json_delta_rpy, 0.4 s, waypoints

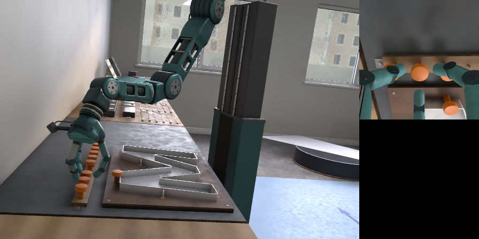R 532 269 69, 0 0 -100, -71 -71 0, 49, tips 0 -32 152, 29 17 152, -28 16 153. Base. Camera 673 1214 422, -39 -90 -19, -92 38 11

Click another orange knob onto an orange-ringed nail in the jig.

{"arm": {"position": {"x": -0.2, "y": -0.1, "z": -20.1}, "grip": 0.22, "thumb": {"thumb_x": 0.0, "thumb_y": 8.3, "thumb_z": 0.0}, "index": {"index_x": -6.8, "index_y": -4.6, "index_z": 0.0}, "middle": {"middle_x": 8.1, "middle_y": -4.8, "middle_z": 0.0}}, "base": {"forward": -0.2, "left": 0.0, "turn_left": 0.0}}
